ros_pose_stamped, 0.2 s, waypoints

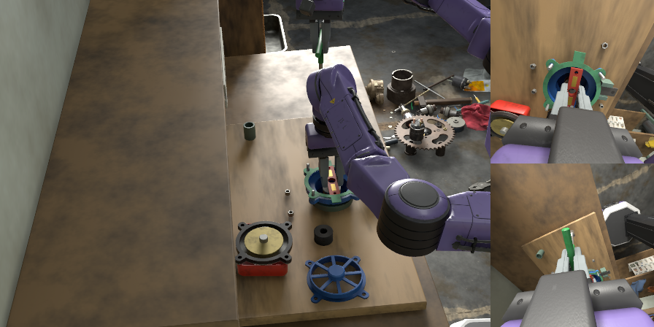R 452 -339 215, 0 0 -100, -99 17 0, 11. L 450 -68 71, 0 0 -100, -100 -7 0, 19. Base. Camera 538 1027 982, 6 -78 -62, -100 -1 -7
right_pose: {position: {x: 0.4523, y: -0.3394, z: 0.2150}, orientation: {x: -0.644, y: 0.765, z: 0.001, w: 0.000}}
right_gripper: {position: 0.0111}
left_pose: {position: {x: 0.4495, y: -0.0678, z: 0.0706}, orientation: {x: 0.731, y: -0.682, z: 0.000, w: 0.002}}
left_gripper: {position: 0.0190}
base: {forward: 0.0000, left: 0.0000, turn_left: 0.000}

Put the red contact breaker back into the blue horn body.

right_pose: {position: {x: 0.4520, y: -0.3391, z: 0.2157}, orientation: {x: -0.644, y: 0.765, z: 0.001, w: 0.000}}
right_gripper: {position: 0.0000}
left_pose: {position: {x: 0.4496, y: -0.0679, z: 0.0684}, orientation: {x: 0.731, y: -0.682, z: 0.000, w: 0.002}}
left_gripper: {position: 0.0000}
base: {forward: -0.0002, left: 0.0000, turn_left: 0.000}
